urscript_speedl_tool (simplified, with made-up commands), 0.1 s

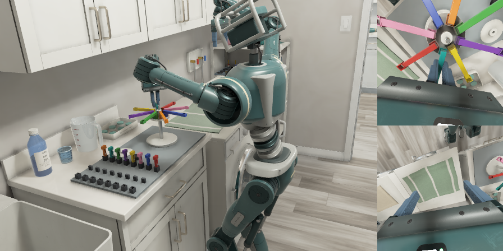R 150 262 1777, 0 100 0, -53 0 -85, 110. L -187 497 1527, 0 100 1, -95 0 -31, 11. Base. Camera 680, -2 37 93, 100 6 0

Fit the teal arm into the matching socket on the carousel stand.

right: speedl(in_tool([0.000, 0.000, 0.000, 0.00, 0.00, 0.00]), a=5)
right: rq_move(0)
left: speedl(in_tool([0.002, -0.001, 0.033, 0.00, 0.00, 0.00]), a=5)
left: rq_move(255)
set_base([0.000, 0.000, 0.00])
